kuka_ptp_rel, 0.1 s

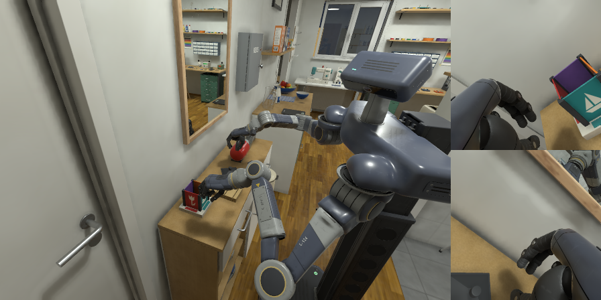R joints 69 77 -81 115 45 -73 50, 515 -279 168, 17 -5 -98, 98 -10 17, 28, tips 15 26 124, 24 69 125, 6 68 125, -10 40 66, -21 39 59. L joints 41 56 -76 118 13 -87 49, 522 128 160, 34 8 -94, -94 8 -33, 17, tips 15 -31 124, 24 -62 125, 7 -63 125, -10 -40 66, -21 -39 60. Torso joints 569. Base. Camera 318 698 712, 21 -84 -49, -96 -26 3

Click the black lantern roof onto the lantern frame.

R: PTP_REL {A1 -2.57, A2 -1.43, A3 -1.44, A4 -1.58, A5 -2.42, A6 -2.54, A7 4.48}
R: GRIP(28.1)
L: PTP_REL {A1 4.75, A2 -2.41, A3 -1.29, A4 2.40, A5 -0.81, A6 2.89, A7 -0.25}
L: GRIP(17.2)
